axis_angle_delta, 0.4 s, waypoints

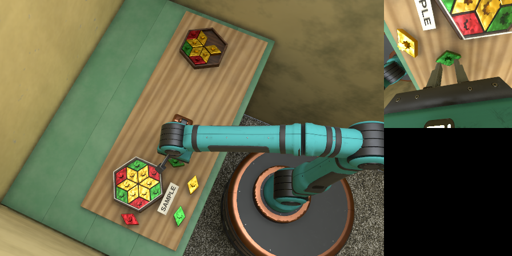R 501 178 65, 0 0 -100, 99 14 0, 30. Camera 300 489 1403, 14 -31 -94, -89 -46 2

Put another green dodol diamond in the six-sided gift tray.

position: 0.1 0.0 -1.7; rotation: -0.01 0.01 -1.00 1.4
